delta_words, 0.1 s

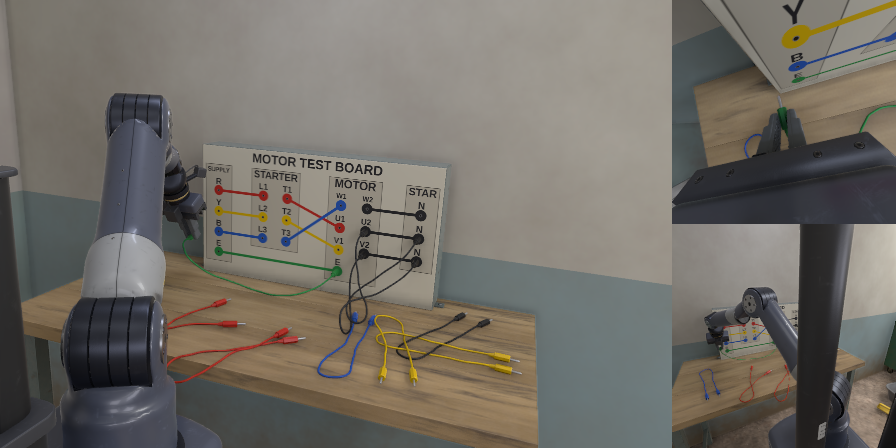R -343 381 1315, 16 87 47, 94 0 -33, 12. Base. Camera 503, 1 25 97, 100 -5 0

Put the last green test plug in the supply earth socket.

R right 4 down 6 away 1 close 12
